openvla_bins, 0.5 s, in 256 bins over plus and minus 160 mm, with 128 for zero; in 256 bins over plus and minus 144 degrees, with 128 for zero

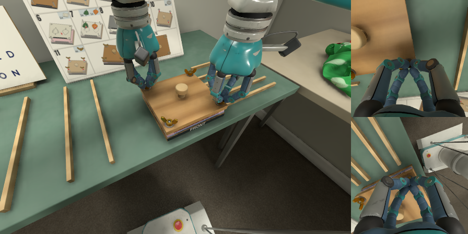R 104 -46 314, 0 64 77, -69 56 -46, 2, tips 0 -8 120, 9 0 121, 0 8 120, -9 0 120. L -76 -87 350, 0 64 77, -47 68 -56, 9, tips 0 11 122, 9 0 121, 0 -12 122, -9 0 121. Base. Head -20 50. Camera 1075, 0 -64 -77

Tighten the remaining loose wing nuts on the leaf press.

128 122 121 128 99 94 40 128 122 130 136 128 131 128 137 131 120 128 131 128 122 121 128 99 93 38 128 133 129 134 128 129 128 123 129 123 128 129 128 128 128 128 128
